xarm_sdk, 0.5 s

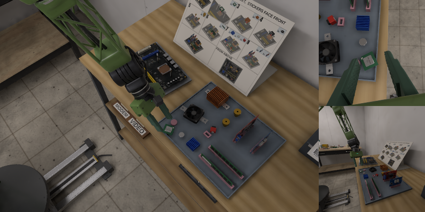R 942 -63 66, 35 -45 -82, -71 -70 8, 48. Base. Camera 896 -484 850, 5 53 -84, 98 -20 -8
arm.set_servo_cartesian([942.2, -63.3, 65.7, 174.4, -34.1, -42.0])
arm.set_gripper_position(393)
base.move(0.0, 0.0, 0.0)

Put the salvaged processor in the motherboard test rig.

arm.set_servo_cartesian([943.2, -51.8, 64.7, 170.6, -32.4, -28.0])
base.move(0.1, 0.0, 0.0)
